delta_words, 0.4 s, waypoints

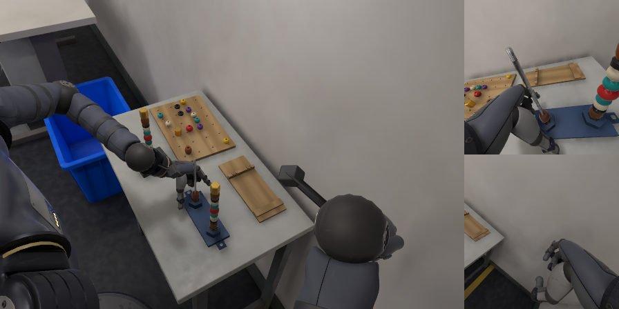R 216 510 266, 0 100 0, 78 0 62, 21, tips 16 22 106, 17 73 107, 6 44 74, -10 40 66, -22 39 59. L -57 839 605, 28 93 -25, -66 0 -75, 70, tips 15 12 123, 15 -104 124, 7 -44 74, -10 -41 63, -21 -39 59. Base. Camera 895, 5 74 67, 100 -6 0

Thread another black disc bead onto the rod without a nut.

R right 0 close 1t500501500i501500500m500500499r500500499l501499500 L left 2 up 7 away 3 close 11t500491501i500510501m500500499r500501502l500500501
